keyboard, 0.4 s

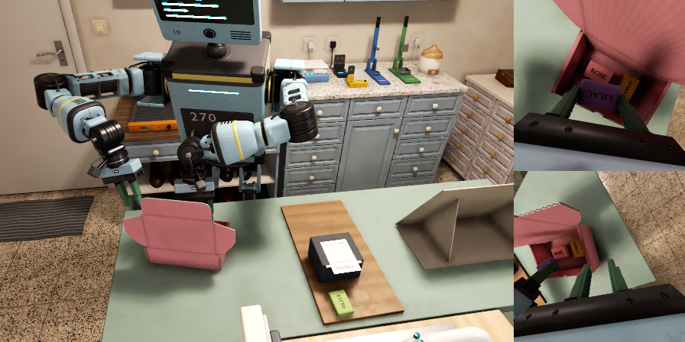R -351 724 869, 26 93 -24, -94 30 16, 30. L -163 765 841, 4 96 -28, -99 0 -14, 69. Base. Camera 870, 1 57 82, 100 -2 0

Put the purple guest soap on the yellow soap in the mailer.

L> a56 f29 s26 e13 x3
